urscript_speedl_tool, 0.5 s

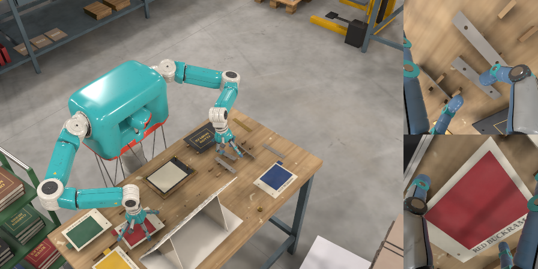R -322 1461 928, 1 100 -1, -65 1 76, 126, tips 0 -73 123, 96 0 108, 0 73 123, -97 0 108. L 61 1418 1314, 18 98 -7, -72 9 -69, 33, tips 0 23 111, 95 0 110, 0 -23 111, -95 0 110. Base. Camera 1494, -3 71 71, 100 4 0

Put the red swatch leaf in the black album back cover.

speedl(in_tool([0.010, 0.019, 0.020, 0.00, 0.00, 0.06]), a=5) # right
rq_move(0) # right
set_thumb([0.000, 0.000, 0.000]) # right
set_index([0.000, 0.000, 0.000]) # right
set_middle([0.000, 0.000, 0.000]) # right
set_ring([0.000, 0.000, 0.000]) # right
speedl(in_tool([0.000, 0.000, 0.000, 0.00, 0.00, 0.00]), a=5) # left
rq_move(187) # left
set_thumb([0.000, 0.000, 0.000]) # left
set_index([0.000, 0.000, 0.000]) # left
set_middle([0.000, 0.000, 0.000]) # left
set_ring([0.000, 0.000, 0.000]) # left
set_base([0.000, 0.000, 0.000])
